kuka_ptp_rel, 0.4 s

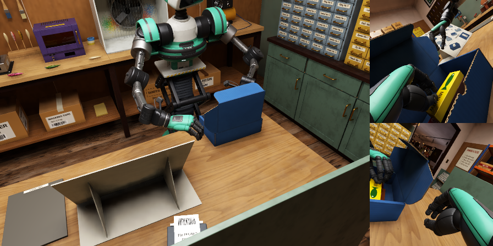R joints 68 29 -30 40 103 -72 -67, 682 -216 924, 13 49 -86, 51 71 49, 6, tips 15 36 125, 21 57 125, 4 57 125, -13 57 121, -28 59 109. L joints 47 38 -53 96 65 -22 -14, 587 11 867, 38 -43 -82, -53 62 -57, 2, tips 15 -40 124, 21 -57 126, 4 -57 126, -13 -58 122, -27 -60 110. Torso joints 230. Base. Camera 1452 -563 1584, -76 29 -58, 40 92 -6

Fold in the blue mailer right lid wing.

R: PTP_REL {A1 -3.38, A2 -2.17, A3 1.08, A4 5.73, A5 -0.35, A6 5.02, A7 2.26}
L: GRIP(24.0)
L: SET_thumb({thumb_x 0.1, thumb_y 4.4, thumb_z 0.2})
